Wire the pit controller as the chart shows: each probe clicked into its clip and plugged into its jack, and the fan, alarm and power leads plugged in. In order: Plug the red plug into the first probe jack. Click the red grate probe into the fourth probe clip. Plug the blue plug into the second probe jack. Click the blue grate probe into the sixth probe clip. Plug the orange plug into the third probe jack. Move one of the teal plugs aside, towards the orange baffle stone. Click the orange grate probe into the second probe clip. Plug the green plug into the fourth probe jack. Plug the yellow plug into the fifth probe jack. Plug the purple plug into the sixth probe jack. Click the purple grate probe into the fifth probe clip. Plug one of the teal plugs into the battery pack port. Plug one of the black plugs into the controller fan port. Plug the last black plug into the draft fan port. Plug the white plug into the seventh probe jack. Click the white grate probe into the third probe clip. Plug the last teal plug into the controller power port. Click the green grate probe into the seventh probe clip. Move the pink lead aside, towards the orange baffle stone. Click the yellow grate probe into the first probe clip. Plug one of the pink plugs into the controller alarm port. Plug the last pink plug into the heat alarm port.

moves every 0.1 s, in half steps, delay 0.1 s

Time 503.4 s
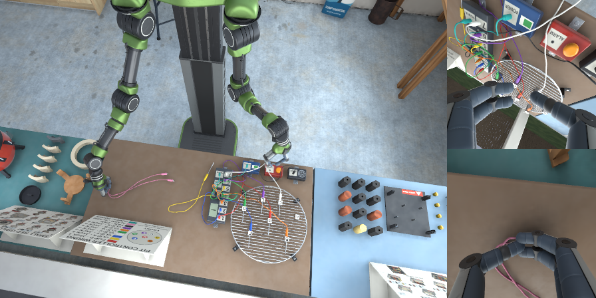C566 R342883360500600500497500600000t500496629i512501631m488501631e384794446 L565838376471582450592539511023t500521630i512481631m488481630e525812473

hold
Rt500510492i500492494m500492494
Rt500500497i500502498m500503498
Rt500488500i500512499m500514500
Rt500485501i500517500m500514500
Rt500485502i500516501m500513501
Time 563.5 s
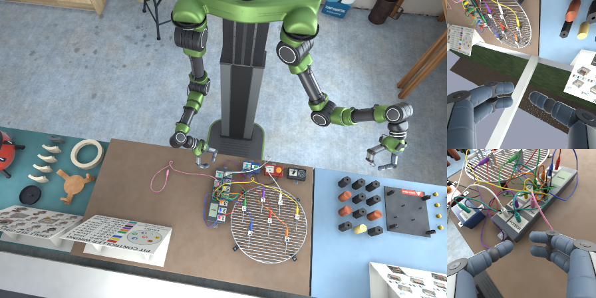C566 R486864388547570447421508440023t500479629i512520630m488519630e471823489 L659776349447555436585536461022t500520629i512481631m488481630e627800430

R402514487527528523500
R372518484538538530500
R350522482545546534500
R341522482549552535500
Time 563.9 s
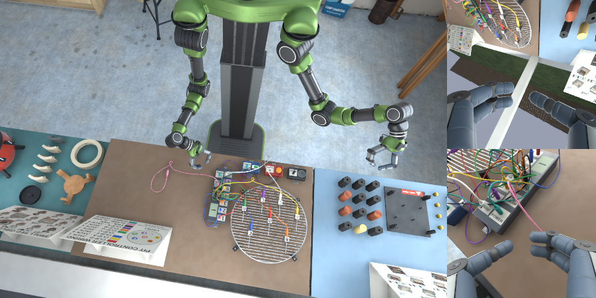C566 R473866386533581451413505451023t500479629i512520630m488519630e470823485 L659776349447555436585536461022t500520629i512481631m488481630e627800430

R338522481551556536500
R337520483553558534500
R339518483554558532500
R349516484552556530500
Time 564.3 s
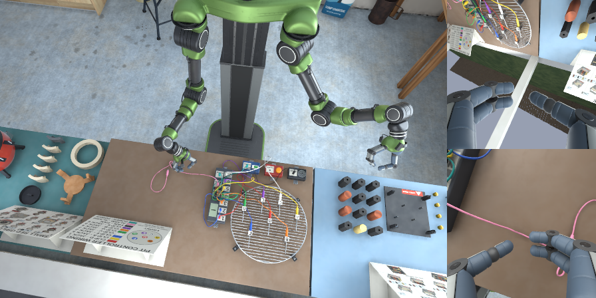C566 R447871382504595470402497479023t500479629i512520630m488519630e464822474 L659776349447555436585536461022t500520629i512481631m488481630e627800430

R377512489543546526500
R409508493532534519500
R447504499519520513500
R473500501509510506500
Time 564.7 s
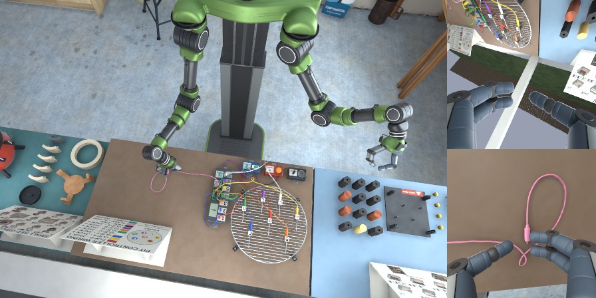C566 R426873380486599497401486503023t500479629i512520630m488519630e456819460 L659776349447555436585536461022t500520629i512481631m488481630e627800430

hold
hold
hold
hold
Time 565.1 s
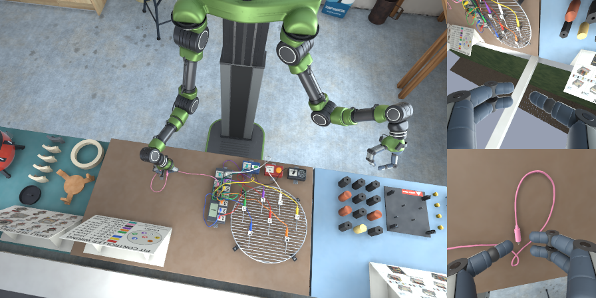C566 R423873380483598501402483507023t500479629i512520630m488519630e455818458 L659776349447555436585536461022t500520629i512481631m488481630e627800430

R500508500
R500516502
R500526502500502500500
R498536501
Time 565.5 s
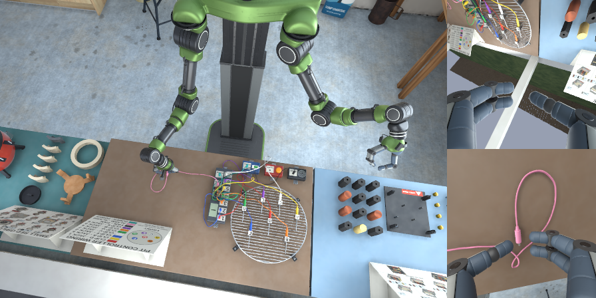C566 R423875380483598501402483507023t500479629i512520630m488519630e455818458 L659776349447555436585536461022t500520629i512481631m488481630e627800430

R498542501
R498542501
R500538502
R499534504
